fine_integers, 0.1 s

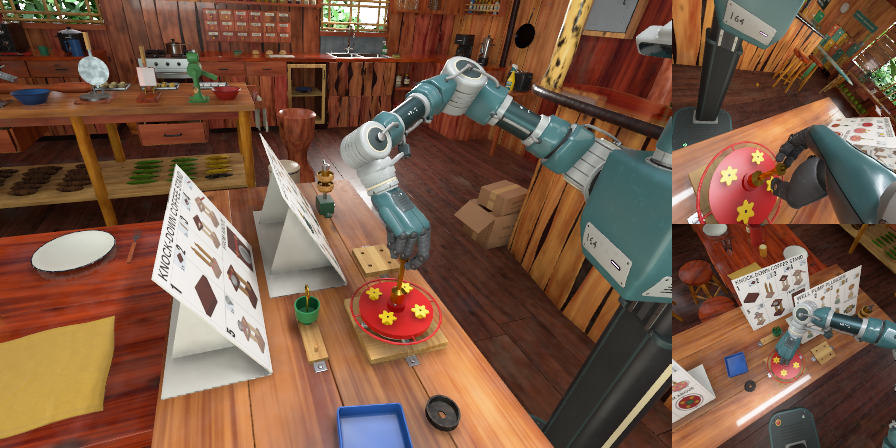R 475 22 188, 0 1 -100, -75 66 1, 21, tips 15 29 124, 24 65 125, 7 65 125, -10 40 62, -22 39 57. Base. Camera 587 576 593, 3 -85 -52, -100 -6 4
47479,2223,18849,-12934,28568,161,2126,1524,2867,12418,2374,6476,12474,658,6510,12507,-1003,4040,6172,-2152,3936,5710,0,0,0

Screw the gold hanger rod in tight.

47414,2387,18804,-19699,24449,62,2096,1514,2822,12424,2367,6489,12473,657,6517,12504,-931,3915,6430,-2094,3945,5927,-2,-2,-2
